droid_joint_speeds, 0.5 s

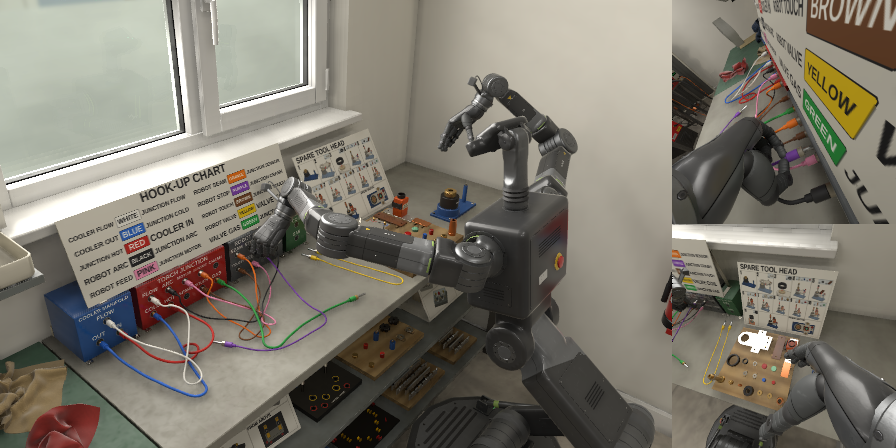R joints 143 72 -88 101 -58 95 -121, 395 -281 332, -27 55 -79, 94 -3 -34, 96, tips 15 -12 123, 21 106 124, 4 106 125, -13 107 122, -28 104 102. L joints 109 30 -102 62 -116 101 -54, 665 341 76, 18 1 -98, 7 -100 1, 0, tips 17 -38 106, 19 -53 109, 6 -46 62, -10 -43 56, -22 -42 51. Torso joints 170. Base. Camera -438 1335 974, 56 -68 -47, -76 -64 2

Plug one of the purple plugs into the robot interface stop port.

[0.00, 0.00, 0.00, -0.01, 0.00, 0.00, 0.00, 0.00, 0.000, 0.000, 0.000, 0.000, 0.000, 0.000, 0.000, 0.000, 0.000, 0.000, 0.000, 0.000, 0.000, 0.000, 0.000, -0.02, -0.07, 0.00, -0.15, -0.03, -0.08, -0.04, 1.00, 0.000, 0.000, 0.000, 0.000, 0.000, 0.000, 0.000, 0.000, 0.000, 0.000, 0.000, 0.000, 0.000, 0.000, 0.000, 0.000, -0.001, 0.000, 0.001]
